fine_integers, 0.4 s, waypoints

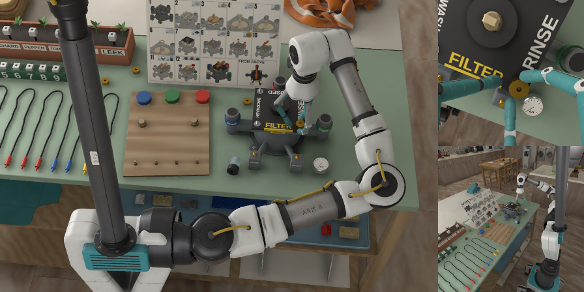R 507 -418 136, 1 0 -100, -17 -99 0, 29, tips 0 -20 199, 22 6 200, -18 9 199. Base. Camera -460 -269 1411, 57 4 -82, 4 -100 -2
50721,-41810,13593,31277,-2668,127,2920,0,-1987,19929,2212,637,19969,-1793,909,19891,0,0,0

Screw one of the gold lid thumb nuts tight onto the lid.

51795,-43638,13594,31335,-2816,71,2739,0,-2098,19937,1699,1088,19962,-1813,958,19908,3,-26,-1
